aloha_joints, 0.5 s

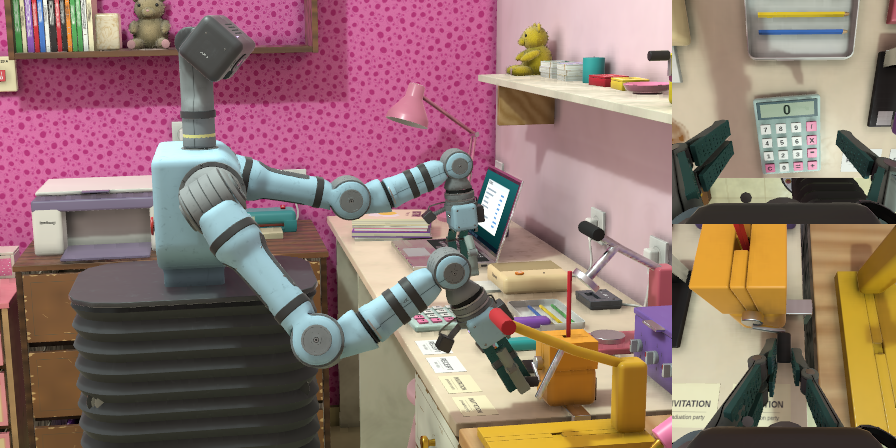R joints 31 24 93 24 -93 1, 532 -334 55, 51 1 -86, 0 -100 -1, 17. L joints 70 0 42 0 -106 0, 579 211 115, 10 0 -99, 0 -100 0, 120. Torso joints 237. Camera 40 -1960 657, 11 97 -19, 99 -12 -2
[1.218, -0.001, 0.733, -0.003, -1.848, 0.000, 1.00, 0.542, 0.415, 1.624, 0.426, -1.623, 0.024, 0.14, 0.237]

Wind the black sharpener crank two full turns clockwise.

[1.220, 0.002, 0.724, 0.000, -1.844, 0.000, 1.00, 0.514, 0.276, 1.632, 0.276, -1.620, 0.019, 0.00, 0.237]
